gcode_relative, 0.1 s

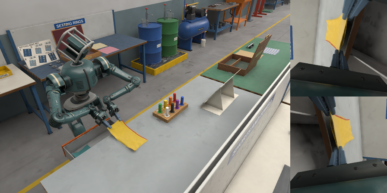R 433 -49 865, 86 16 -48, 48 4 87, 3. L 425 58 867, 87 -11 -48, -48 -1 -88, 3. Base. Camera 1450 -676 1889, -59 59 -54, 72 69 -3

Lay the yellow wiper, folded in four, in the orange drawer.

T1 G91 G1 X-1.8 Y-0.6 Z10.4 A-0.3 B2.0 C-0.3 S0.3
T2 G91 G1 X-0.9 Y-0.9 Z10.4 A-0.1 B2.1 C0.1 S0.4
